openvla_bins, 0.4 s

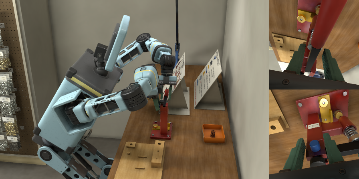R 125 89 1836, 25 89 37, 16 -42 89, 36. L 174 45 1912, -6 100 -7, 99 5 -16, 34. Base. Camera 1041, -3 -91 -42

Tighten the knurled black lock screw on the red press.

126 111 120 130 124 136 103 122 97 136 128 128 128 138 128 128 128
